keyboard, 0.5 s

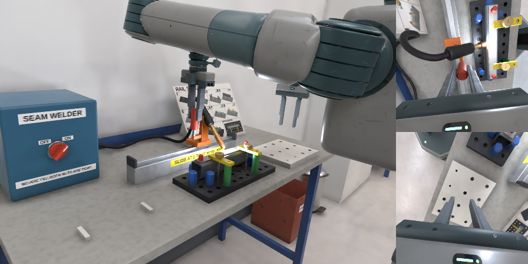R 406 286 1182, 0 100 0, -88 0 47, 44. L 4 243 1026, 0 100 0, 70 0 -71, 30. Base. Camera 444, 2 28 96, 100 -6 0

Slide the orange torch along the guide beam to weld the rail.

L> d3 w3 x29
